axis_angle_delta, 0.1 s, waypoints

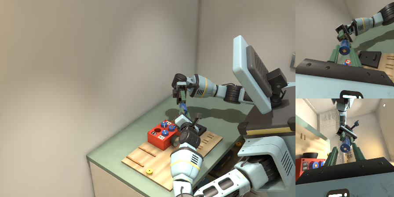R 529 23 1106, -58 82 -4, -4 2 100, 46. L 487 88 1110, 57 -82 -3, -58 -37 -72, 32. Base. Camera -110 1240 2031, 48 -69 -54, -83 -56 -3

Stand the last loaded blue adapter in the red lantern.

right position: 0.0 -1.1 -0.8; rotation: -0.53 -0.74 0.42 6.8
left position: 0.7 0.7 -0.2; rotation: 0.90 0.31 -0.30 6.9; gripper: 0.0
base: -0.1 0.1 0.1
